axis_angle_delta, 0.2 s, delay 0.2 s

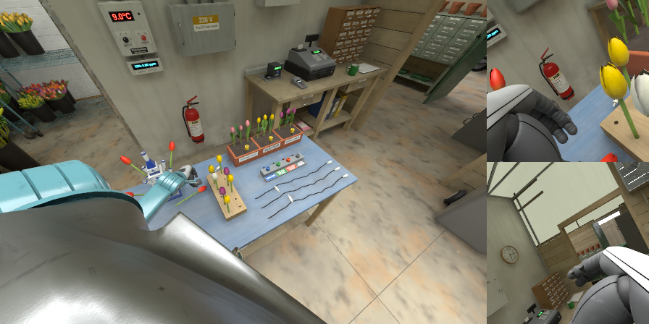R 435 -153 854, 57 79 -22, 81 -51 27, 96, tips 15 -12 123, 21 106 124, 4 106 125. L 321 484 139, 23 -6 -97, -63 -77 -11, 36, tips 15 -21 124, 22 -72 126, 4 -72 125. Base. Head 34 49. Camera 83 44 777, 55 37 -75, 56 -83 0

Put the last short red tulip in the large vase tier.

right position: 0.0 0.0 0.0
left position: -0.3 2.0 -2.6; rotation: -0.50 -0.43 0.75 16.6; gripper: 3.6; thumb: 0.0 0.0 0.0; index: 0.0 0.0 0.0; middle: 0.0 0.0 0.0
base: 0.0 0.0 0.0
